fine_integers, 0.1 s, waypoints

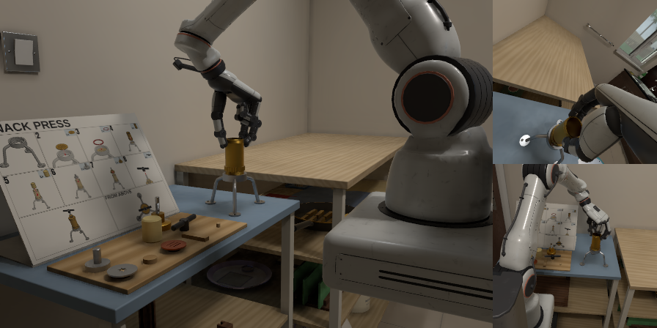R 600 -307 191, 1 0 -100, -40 -92 0, 45, tips 22 33 177, 34 98 178, 10 99 178, -15 61 80, -31 59 73. Base. Camera 14 710 324, 47 -87 -17, -88 -47 0
60027,-30701,19084,-30742,6440,-121,4471,2221,3265,17666,3408,9807,17813,971,9925,17807,-1472,6089,7968,-3131,5927,7264,0,0,0

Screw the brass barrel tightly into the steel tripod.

60016,-30737,19267,-28872,12385,75,2874,2294,4402,17457,3264,9032,17635,948,9289,17600,-1506,6137,7928,-3042,5871,7293,19,-20,1
